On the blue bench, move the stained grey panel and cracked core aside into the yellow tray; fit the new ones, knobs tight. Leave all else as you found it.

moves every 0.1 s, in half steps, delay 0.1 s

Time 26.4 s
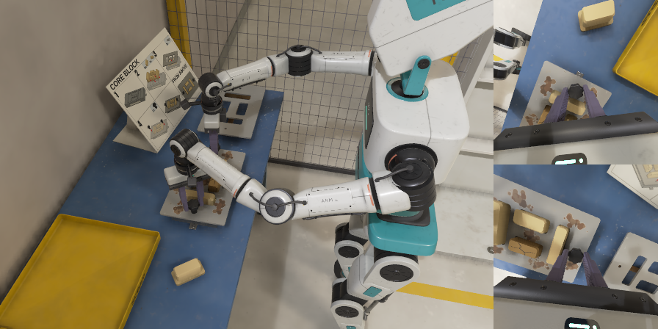C547 R472759518500600500499500600038e541689546 L458759454500600500408500461037e519705412

hold
hold
R502500499499502498511 L500500500500500500511
hold
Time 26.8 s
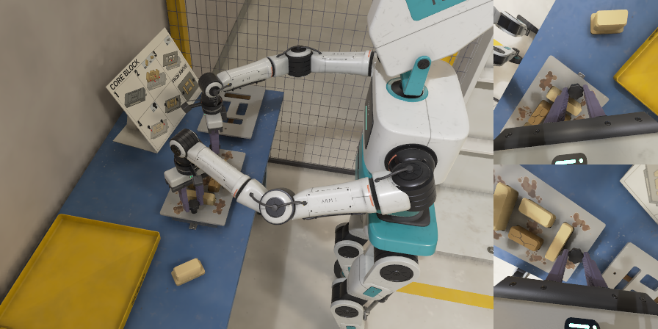C547 R472759518500600500480500598038e541689546 L458759454500600500417500444037e519705412

hold
hold
hold
R500500500500500500500
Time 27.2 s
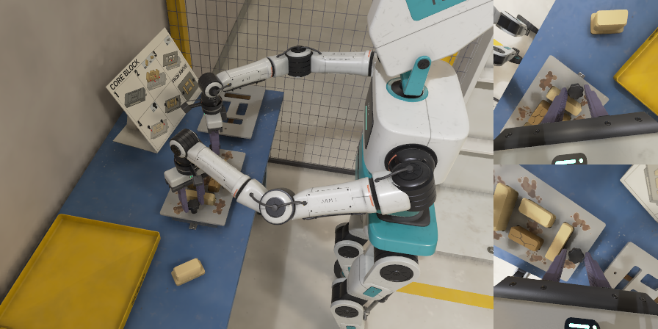C547 R472759517500600500481500598048e541689545 L458759454500600500417500444048e519705412

R498500501500508500500 L500500500500508500500
R498500501500546500500 L500500500500546500500
R500500500500586500500 L500500500500586500500
R500500500500604500500 L500500500500604500500
